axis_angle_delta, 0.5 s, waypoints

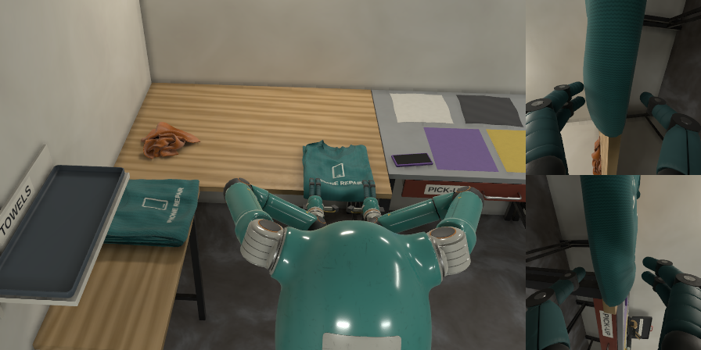R 612 -119 802, 97 2 -22, 22 1 97, 81, tips 0 -49 146, 12 49 146, -12 49 147. L 620 75 797, 98 0 -20, -20 0 -98, 79, tips 0 47 146, 12 -49 147, -12 -49 146. Base. Camera -853 193 2074, 77 4 -63, 5 -100 0

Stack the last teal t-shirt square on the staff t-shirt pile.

right position: -0.2 0.0 0.1; gripper: 6.9; thumb: 0.0 0.4 0.0; index: 0.0 -0.9 0.0; middle: 0.0 -0.9 0.0
left position: -0.2 0.0 0.1; rotation: 0.58 -0.69 -0.44 0.1; gripper: 6.9; thumb: 0.0 -0.2 0.0; index: 0.0 0.9 0.0; middle: 0.0 0.9 0.0
